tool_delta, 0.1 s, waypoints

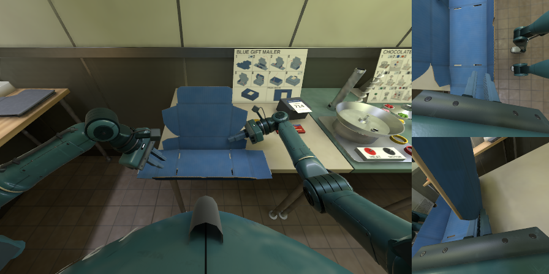R 107 457 435, -92 38 -11, -3 22 97, 3. L -149 405 281, 39 91 15, -21 25 -94, 16. Base. Head 0 46. Camera 516, 0 72 70, 100 0 0

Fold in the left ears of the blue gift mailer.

R495502502497498500497 L491558501491498524486 B500500500 E499498
